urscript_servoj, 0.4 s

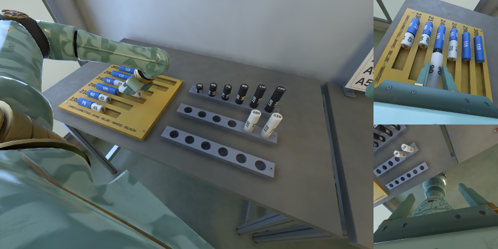R joints 138 29 -93 101 -95 122 -148, 399 -100 354, 0 0 -100, 0 -100 0, 110. L joints 106 71 -119 108 108 -133 13, 395 529 67, -18 68 -71, 97 26 0, 29. Torso joints 294. Base. Head 38 52. Camera 143 47 472, 49 38 -79, 61 -79 0
servoj([2.4116, 0.5006, -1.6229, 1.7672, -1.6617, 2.1318, -2.5768]) # right
rq_move(0) # right
servoj([1.8531, 1.2382, -2.0722, 1.8928, 1.8794, -2.3161, 0.2312]) # left
rq_move(188) # left
set_torso([0.294])
set_base([0.000, 0.000, 0.0000])
set_head([0.6614, 0.9064])

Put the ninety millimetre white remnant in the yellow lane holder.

servoj([1.8469, 1.2416, -2.0730, 1.8903, 1.8667, -2.3132, 0.2244]) # left
rq_move(255) # left
set_base([0.000, 0.000, -0.0001])
set_head([0.6604, 0.9060])
